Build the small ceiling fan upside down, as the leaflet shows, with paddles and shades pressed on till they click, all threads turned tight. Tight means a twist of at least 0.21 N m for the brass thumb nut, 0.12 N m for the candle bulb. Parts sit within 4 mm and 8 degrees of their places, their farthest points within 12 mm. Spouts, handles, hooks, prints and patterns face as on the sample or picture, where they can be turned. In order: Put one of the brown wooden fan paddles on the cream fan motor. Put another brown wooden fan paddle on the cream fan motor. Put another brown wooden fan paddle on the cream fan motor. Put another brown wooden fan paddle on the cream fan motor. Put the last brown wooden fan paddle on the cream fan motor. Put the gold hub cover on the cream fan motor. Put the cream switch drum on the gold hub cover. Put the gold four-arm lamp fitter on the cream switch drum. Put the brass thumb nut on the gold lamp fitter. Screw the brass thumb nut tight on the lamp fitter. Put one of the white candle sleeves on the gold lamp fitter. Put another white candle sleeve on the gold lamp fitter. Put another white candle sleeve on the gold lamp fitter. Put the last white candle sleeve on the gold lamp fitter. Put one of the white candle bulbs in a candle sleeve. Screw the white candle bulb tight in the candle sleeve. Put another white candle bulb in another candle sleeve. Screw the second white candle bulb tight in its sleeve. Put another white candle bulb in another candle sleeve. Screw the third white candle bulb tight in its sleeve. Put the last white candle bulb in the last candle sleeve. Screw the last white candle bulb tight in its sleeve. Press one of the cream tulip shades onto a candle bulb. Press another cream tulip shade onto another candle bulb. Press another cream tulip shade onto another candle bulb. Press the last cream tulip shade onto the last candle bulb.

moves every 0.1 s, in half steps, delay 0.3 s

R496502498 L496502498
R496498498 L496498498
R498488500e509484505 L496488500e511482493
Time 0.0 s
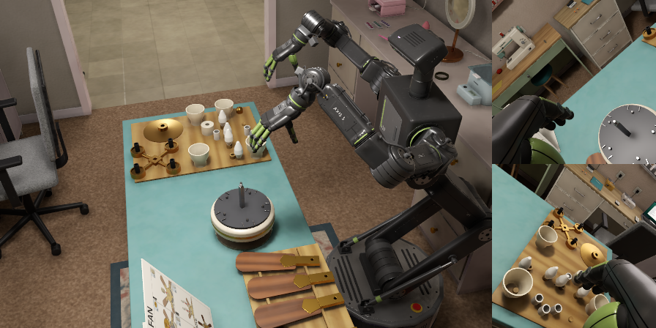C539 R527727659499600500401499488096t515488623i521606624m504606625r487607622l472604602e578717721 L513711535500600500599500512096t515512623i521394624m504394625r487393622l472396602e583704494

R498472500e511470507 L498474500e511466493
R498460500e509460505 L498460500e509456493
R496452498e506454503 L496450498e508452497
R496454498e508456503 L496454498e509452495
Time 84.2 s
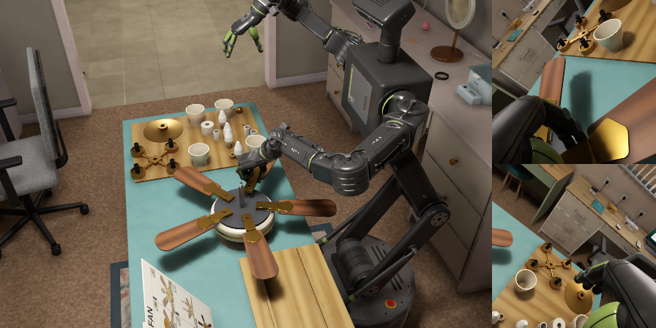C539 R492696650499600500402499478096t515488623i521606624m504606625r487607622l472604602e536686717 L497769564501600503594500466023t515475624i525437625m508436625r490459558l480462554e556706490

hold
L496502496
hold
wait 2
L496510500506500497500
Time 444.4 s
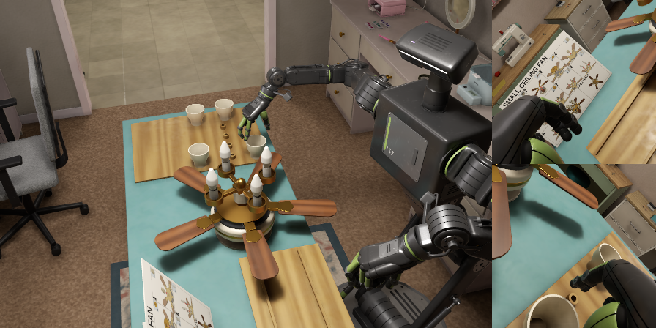C539 R500774638500600499414499449092t514492624i523597627m506601626r490540566l479539560e591729659 L560714414500600501598500482049t515485624i524422625m506421626r491460566l478461560e649695406

R496544500498500500500
R496538500
R496528500
R496516500
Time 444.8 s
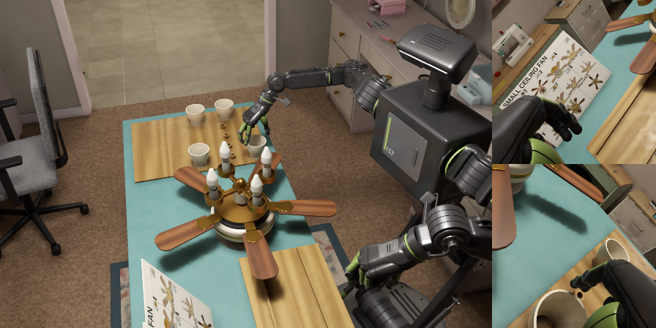C539 R499781638500600499414500449092t514492624i523597627m506601626r490540566l479539560e590729659 L560714414500600501598500482049t515485624i524422625m506421626r491460566l478461560e649695406

hold
hold
Rt501506500i500503498m500496499
hold
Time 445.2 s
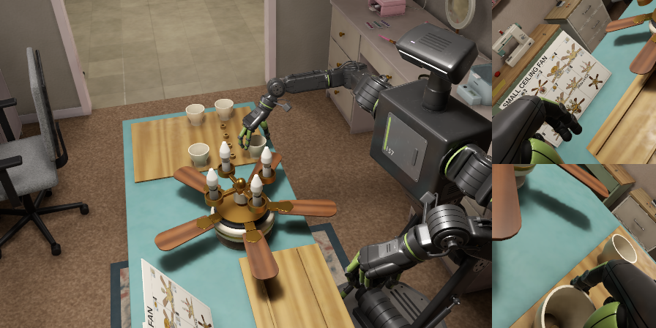C539 R499785638500600499414499449092t514492624i523597627m506601626r490540566l479539560e590730659 L560714414500600501598500482049t515485624i524422625m506421626r491460566l478461560e649695406

Rt500505500m500495500
Rt500505500i501503498m500494500
Rt500506500i501504498m500494500
Ri501504498m500495500
Rt499500500i500508498m500495501
Rt500499500i500508498m500495500
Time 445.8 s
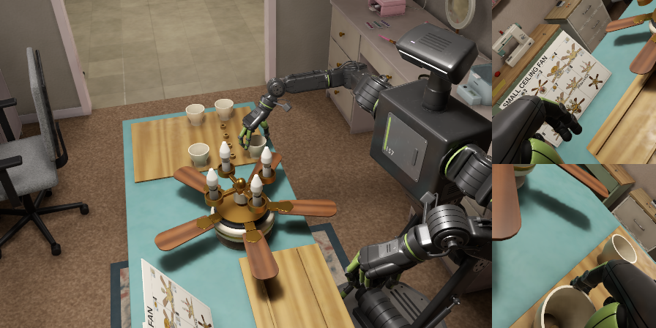C539 R499785638500600499414499449081t515499624i523596627m506595625r490540566l479539560e590730659 L560714414500600501598500482049t515485624i524422625m506421626r491460566l478461560e649695406

Rt500507501i500504499m500498500
Rt501517500i500496501m500496499r500500498l500500498
Rt501525499i500491502m500492499r500500497l501500497
Ri500492502m500488499r500500497
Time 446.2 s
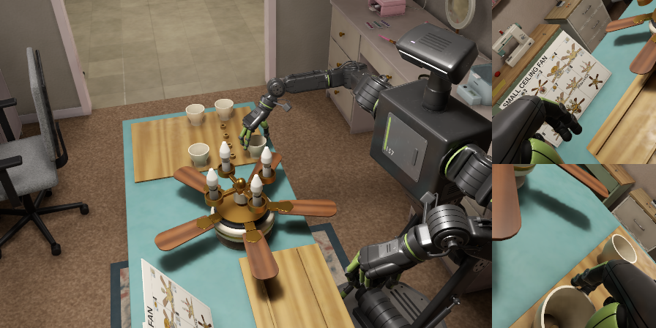C539 R499785638500600499414499449080t515501624i524601626m506590625r490540566l479539560e590730659 L560714414500600501598500482049t515485624i524422625m506421626r491460566l478461560e649695406

R496502500i500493501m500484498r500500497l501501497
R496480500t500520498m500483498r500500497e520506498
R496450500r500500497l500500498e520500500
R497422494i499496501r500500497l500500498e518492502
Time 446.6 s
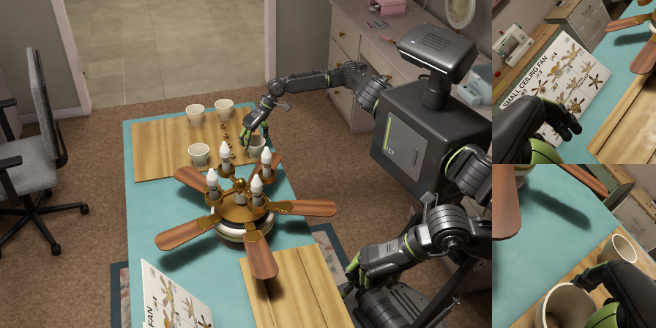C539 R499785638500600499414499449072t516508625i524596627m506593625r490540563l479539557e590730659 L560714414500600501598500482049t515485624i524422625m506421626r491460566l478461560e649695406

R497404488e512486503
R496400479r500501497l500501498e506484505
R495400469e497482506
R497402457e491482505
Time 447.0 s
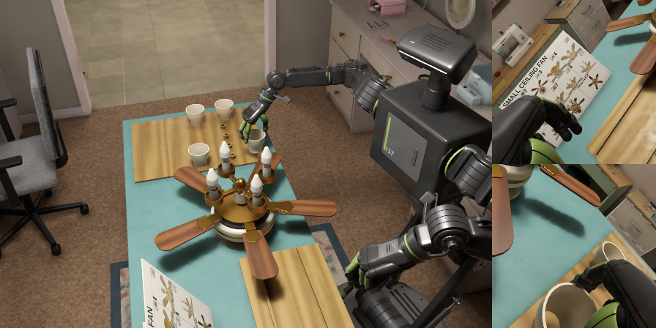C539 R499775637500600498414499449071t516508625i524595627m505592625r490540560l479540554e590729659 L559713414500600501598500482049t515485624i524422625m506421626r491460566l478461560e649695406

R496408449t499520498r499501499l500501499e484488502
R497414439
R496420431
R497428423m501484499r500502499
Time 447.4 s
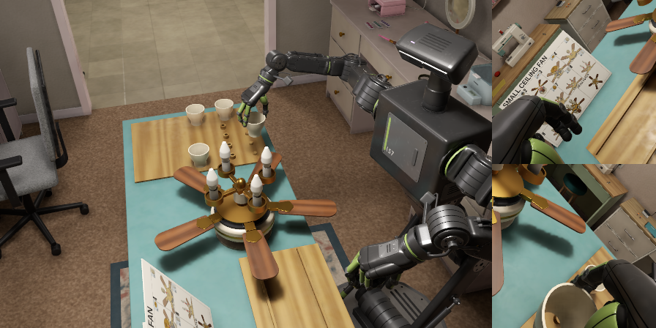C539 R499752630500600499414499449071t516507625i523595627m505592625r490541557l478541552e587724660 L560714414500600501598500482049t515485624i524422625m506421626r491460566l478461560e649695406

R495432417
R496440413
R496446409
R497452405
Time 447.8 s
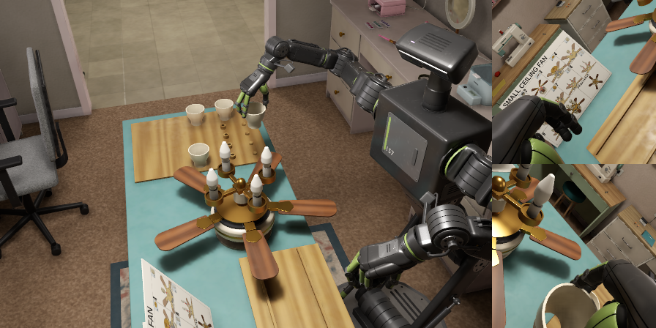C539 R500732613500600499414499449071t515507624i523595627m506592625r490543556l478541551e573715660 L559714414500600501598500482049t515485624i524422625m506421626r491460566l478461560e649695406

R497456401
R497460399
R495464399
R495468399
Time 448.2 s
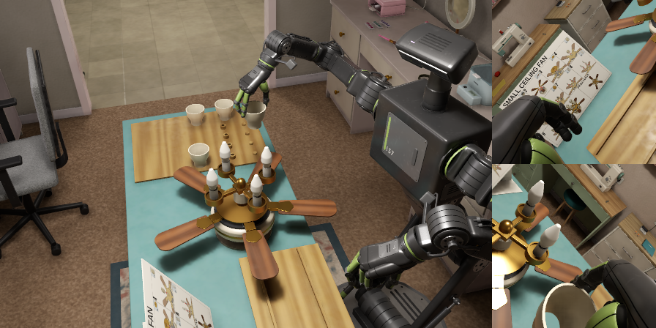C539 R500721596500600499414499449071t515507624i523595627m506592625r490543556l478541551e562708657 L559714414500600501598500482049t515485624i524422625m506421626r491460566l478461560e649695406

R496468397e441442451
R498470395
R498470397
R496476395
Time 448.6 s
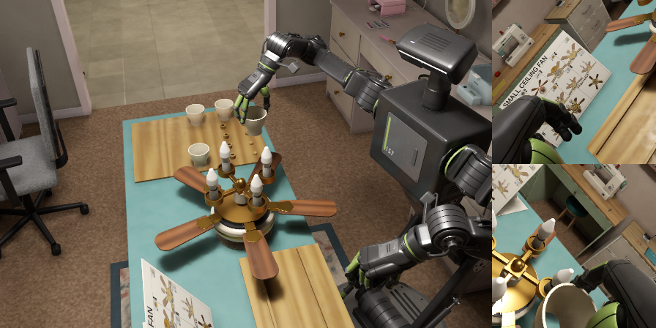C539 R500711570500600499414500449071t515507624i523595627m506592625r490543556l478541551e541694645 L559714414500600501598500482049t515485624i524422625m506421626r491460566l478461560e649695406

R496478393
R496484393e463448419
R496490395
R497510401
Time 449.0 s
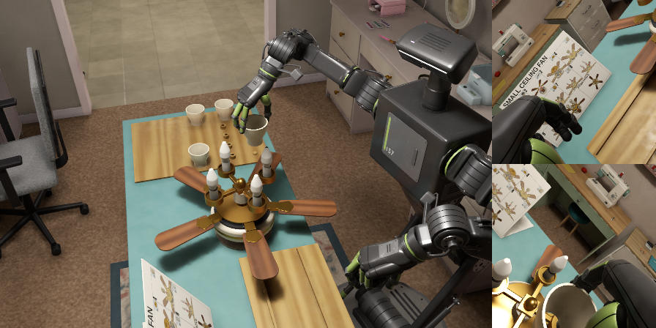C539 R500704547500600499414500449071t515507624i523595627m506592625r490543556l478541551e529682628 L560714414500600501598500482049t515485624i524422625m506421626r491460566l478461560e649695406

R497532415
R496542449
R496540483
R496526502
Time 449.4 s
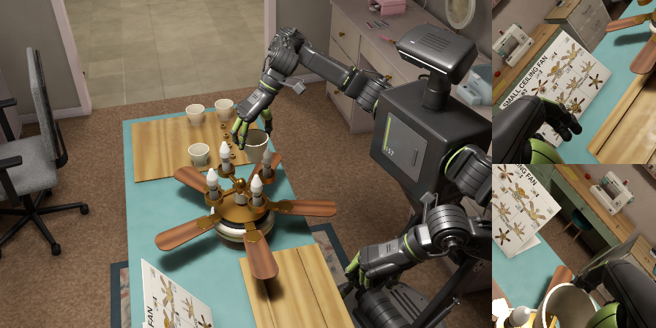C539 R500703527500600499414500449071t515507624i523595627m506592625r490543556l478541551e523676613 L560714414500600501598500482049t515485624i524422625m506421626r491460566l478461560e649695406

hold
hold
hold
hold
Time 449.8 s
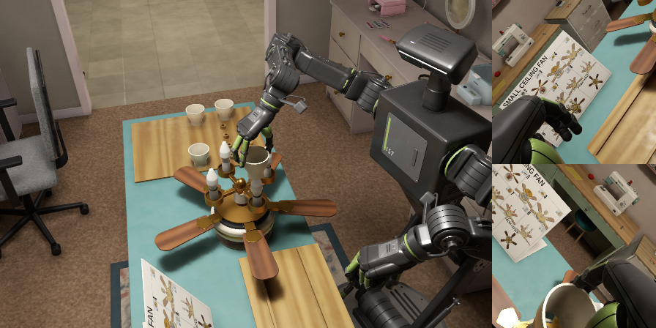C539 R500710521500600499414499449071t515507624i523595627m506592625r490543556l478541551e520678609 L559713414500600501598500482049t515485624i524422625m506421626r491460566l478461560e649695406

R500518504498500500500
R501538506496500502500
R500562504e502516520
R496576502e500516514
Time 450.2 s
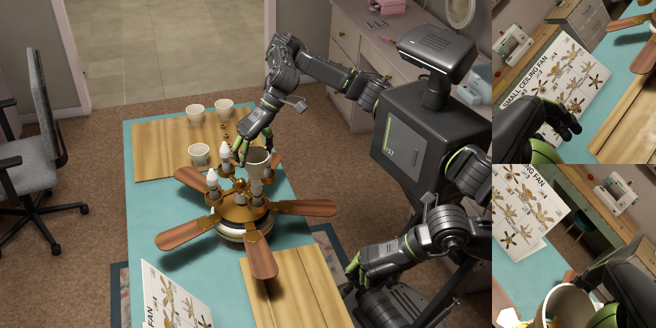C539 R500710521500600499414499449071t515507624i523595627m506592625r490543556l478541551e520678609 L560714414500600501598500482049t515485624i524422625m506421626r491460566l478461560e649695406

R496580500e497524510
R498574500
R498556502
R496536502498500502500
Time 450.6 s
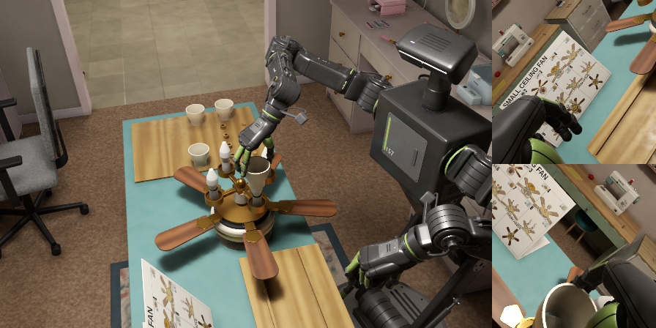C539 R500724521499600497414498449071t515507624i523595627m506592625r490543556l478541551e519684611 L559714414500600501598500482049t515485624i524422625m506421626r491460566l478461560e649695406

R498524502495500508500
R502518504490500515500
R505514507488500519500
R509512509488500519500
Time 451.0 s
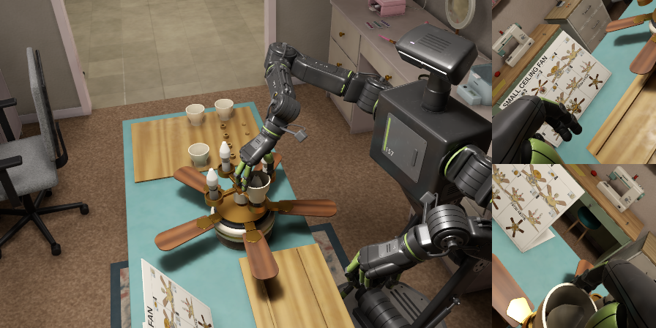C539 R500734521499600496414497449071t515507624i523595627m506592625r490543556l478541551e518688612 L559714414500600501598500482049t515485624i524422625m506421626r491460566l478461560e649695406

R506510505493500511500
R500508502
R500506502
R502504504
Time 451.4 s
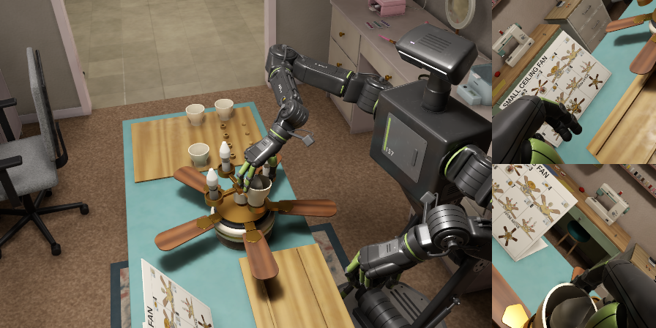C539 R502736522485598488416481450071t515507624i523595627m506592625r490543556l478541551e519692616 L560713414500600501598500482049t515485624i524422625m506421626r491460566l478461560e649695406

R504502504
R502504504
R496504502502500496500
R492506497505500492500
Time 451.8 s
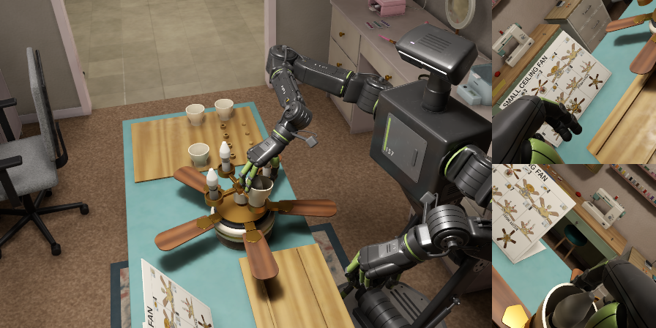C539 R502737522484598488416480450071t515507624i523595627m506592625r490543556l478541551e519692617 L559714414500600501598500482049t515485624i524422625m506421626r491460566l478461560e649695406

R489506495508500487500
R485506494510500483500e498480486
R483506494510500483500
R485506492508500487500
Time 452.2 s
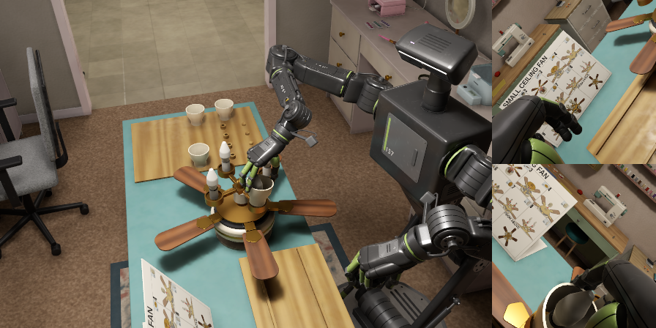C539 R502737522487599489415483450071t515507624i523595627m506592625r490543556l478541551e519692616 L559714414500600501598500482049t515485624i524422625m506421626r491460566l478461560e649695406

R491504495505500491500
hold
R496502502500500500500
hold
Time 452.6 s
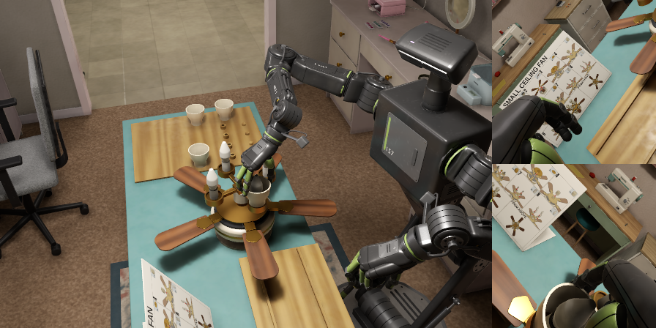C539 R500738521498600496414496449071t515507624i523595627m506592625r490543556l478541551e518689612 L559714414500600501598500482049t515485624i524422625m506421626r491460566l478461560e649695406

R496504502t501527497i500493501m500481497
R496510500t502543490i499483501m500473494r500499501
R498514500t504552485i499478501m500468493
R498518502t504554483i499479500m500467492
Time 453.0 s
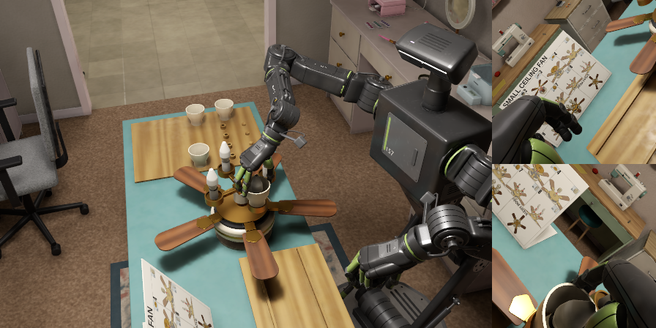C539 R500738521499600497414498449071t515507624i523595627m506592625r490543556l478541551e518689611 L560714414500600501598500482049t515485624i524422625m506421626r491460566l478461560e649695406

R496524502r500501499
R496530502
R496534502
R496540502t505554483i498479500m500469494
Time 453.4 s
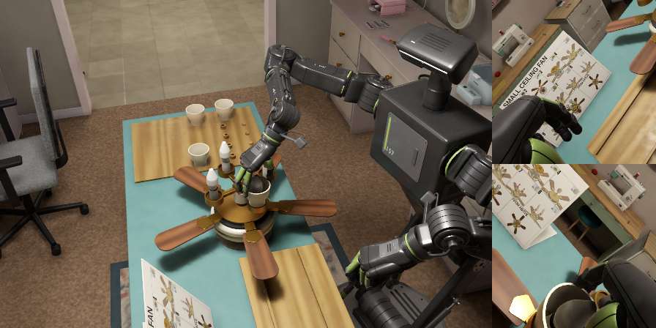C539 R500738521499600497414497449068t515508624i524591627m506591625r490542557l478541551e518690612 L560713414500600501598500482049t515485624i524422625m506421626r491460566l478461560e649695406

R496544502
hold
hold
hold
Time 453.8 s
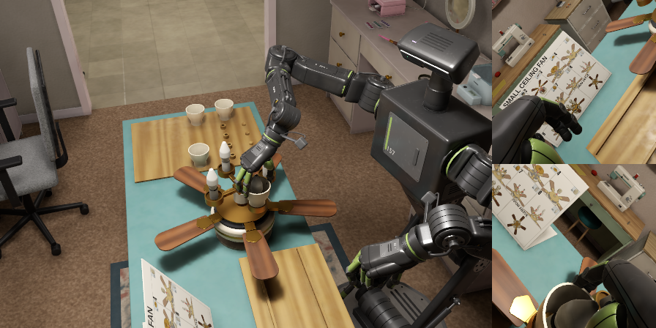C539 R500739521498600496414496449067t514508624i524590627m506590624r490543556l478541551e517690611 L560713414500600501598500482049t515485624i524422625m506421626r491460566l478461560e649695406

R498532504t505551485i498481500m500471495
R498524504t504544489i499486500m500476496l500501499
R498518502t503535494i499491501m500480498
R498510502t503527497i499496501m500484499
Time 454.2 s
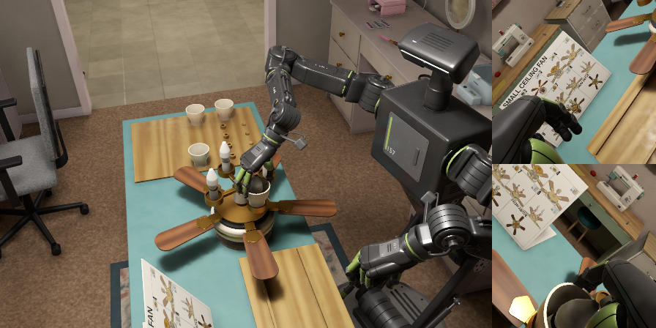C539 R500739521498600496414496449067t514508624i524590627m506590624r490543556l478541551e517690612 L560713414500600501598500482049t515485624i524422625m506421626r491460566l478461560e648695406

R498504502t502523498i499498500m500486499
R498498502t502520498i499498500m500487499
Rt501518499i500498500m500488499
R498498500t501516499i500499500
